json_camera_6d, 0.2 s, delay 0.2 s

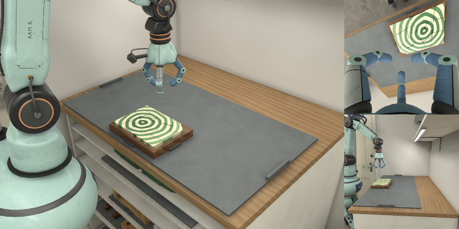R -28 -82 1084, 3 85 52, 10 -52 85, 46, tips 0 -31 132, 26 15 133, -27 15 133. Base. Camera 1592, -3 -85 -52
{"arm": {"position": [-0.028, -0.082, 1.084], "rotation": [-0.994, -0.026, 0.106, 0.104, -0.523, 0.846], "gripper": 0.046, "thumb": [0.000, -0.031, 0.132], "index": [0.026, 0.015, 0.133], "middle": [-0.027, 0.015, 0.133]}, "base": [0.000, 0.000, 0.000]}

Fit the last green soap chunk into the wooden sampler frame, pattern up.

{"done": true}
